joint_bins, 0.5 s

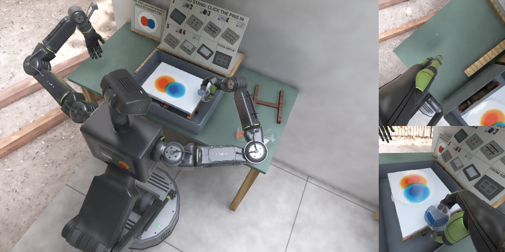R joints 105 65 -83 106 121 -67 10, 424 -180 961, -24 33 -91, 77 64 3, 47, tips 16 13 125, 24 75 125, 7 75 125, -10 43 56, -22 42 51. L joints 127 77 -91 99 115 -107 119, 388 342 1012, 9 -78 -61, -14 -62 77, 28, tips 56 -103 74, 27 -143 97, 4 -149 107, -17 -145 98, -40 -123 85. Torso joints 235. Base. Camera -415 -460 2002, 51 21 -84, 46 -89 6

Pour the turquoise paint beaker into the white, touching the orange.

98 179 135 94 183 102 87 85 128 128 128 128 128 128 128 128 128 128 128 128 128 128 128 128 128 128 128 128 128 128 74 128 128 128 128 128 128 128 125 125 128 128 128 128 128 128 128 128 128 128
